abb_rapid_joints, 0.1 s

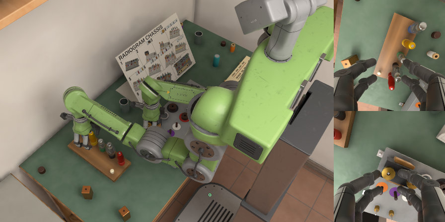R joints -36 -15 66 54 131 133 -128, 416 48 124, 0 0 -100, 42 -91 0, 32, tips 18 -24 147, 18 24 147, -18 23 146, -18 -23 146. L joints 10 2 66 40 127 139 -134, 551 282 184, 0 -1 -100, 33 -94 0, 50, tips 18 33 147, 18 -33 147, -18 -33 147, -18 33 147. Torso joints 826. Base. Camera -115 659 1341, 35 -47 -81, -79 -61 1
T_ROB_R: MoveAbsJ [-36.3,-14.8,66.2,53.6,131.2,132.8,-127.7], vmax, fine, tool0;
T_ROB_R: g_MoveTo 31.6;
T_ROB_R: Set_thumb [18.1,-23.6,146.8];
T_ROB_R: Set_index [18.4,24.0,147.0];
T_ROB_R: Set_middle [-18.4,23.0,146.2];
T_ROB_R: Set_ring [-18.4,-22.9,146.4];
T_ROB_L: MoveAbsJ [10.2,2.1,65.9,40.5,127.0,139.1,-134.1], vmax, fine, tool0;
T_ROB_L: g_MoveTo 50.0;
T_ROB_L: Set_thumb [18.4,33.1,146.8];
T_ROB_L: Set_index [18.4,-32.8,146.7];
T_ROB_L: Set_middle [-18.4,-32.8,146.7];
T_ROB_L: Set_ring [-18.4,32.8,146.7];
Set_torso [826.3];
Set_base [0.0,0.0,0.0];

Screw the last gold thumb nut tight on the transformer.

T_ROB_R: MoveAbsJ [-36.3,-14.8,66.1,53.6,131.2,132.9,-127.5], vmax, fine, tool0;
T_ROB_R: g_MoveTo 26.6;
T_ROB_R: Set_thumb [18.1,-20.6,146.8];
T_ROB_R: Set_index [18.4,20.0,147.0];
T_ROB_R: Set_middle [-18.4,21.0,147.2];
T_ROB_R: Set_ring [-18.4,-20.9,147.4];
T_ROB_L: g_MoveTo 50.4;
T_ROB_L: Set_thumb [18.4,33.6,146.5];
T_ROB_L: Set_index [18.4,-33.0,147.0];
T_ROB_L: Set_middle [-18.4,-33.0,147.0];
T_ROB_L: Set_ring [-18.4,33.0,147.0];
